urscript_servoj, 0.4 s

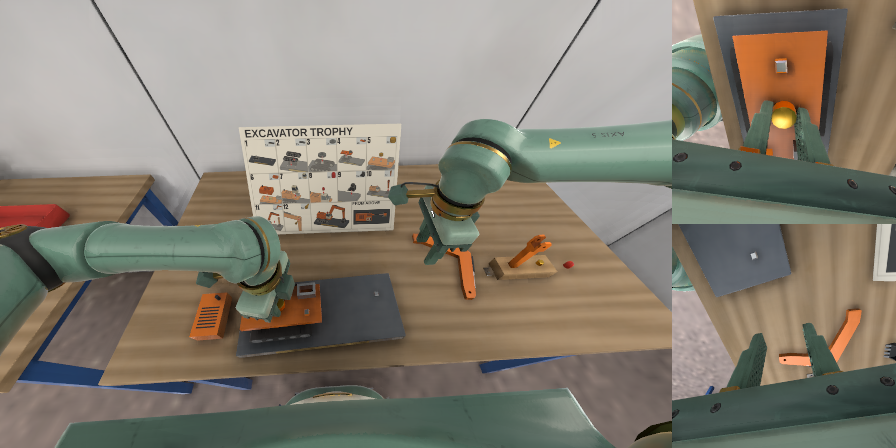R joints 106 51 -105 129 -119 97 -43, 372 -198 179, 0 0 -100, 100 0 0, 42. L joints 72 35 -88 132 106 -115 -149, 309 106 95, 0 0 -100, 97 -23 0, 26. Torso joints 344. Base. Camera 140 -5 555, 63 -3 -78, -5 -100 0
servoj([1.8560, 0.8930, -1.8273, 2.2444, -2.0815, 1.6910, -0.7467]) # right
rq_move(158) # right
servoj([1.2651, 0.6102, -1.5369, 2.3004, 1.8413, -2.0094, -2.6038]) # left
rq_move(196) # left
set_torso([0.344])
set_base([0.000, 0.000, 0.0000])

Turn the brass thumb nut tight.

servoj([1.8580, 0.8929, -1.8263, 2.2455, -2.0805, 1.6927, -0.7466]) # right
servoj([1.2379, 0.6127, -1.5090, 2.3032, 1.8483, -2.0360, -2.8902]) # left
rq_move(255) # left
set_base([0.000, 0.000, -0.0002])
